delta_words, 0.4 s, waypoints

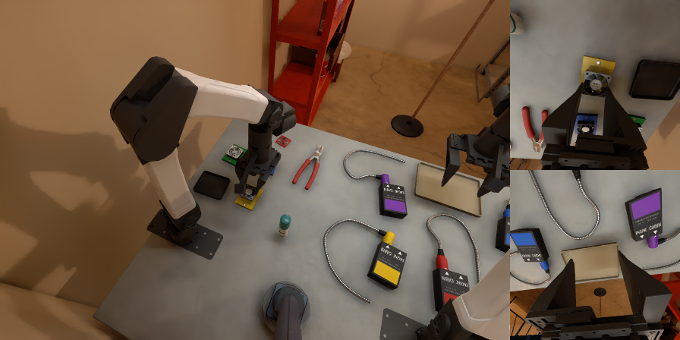R 497 517 317, 0 100 -5, -92 2 40, 75. L -13 598 364, -3 100 -8, -89 1 46, 40. Camera 635, 0 81 58, 100 0 0

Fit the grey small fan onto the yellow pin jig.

R right 0 L down 2 tipaway 0 close 5
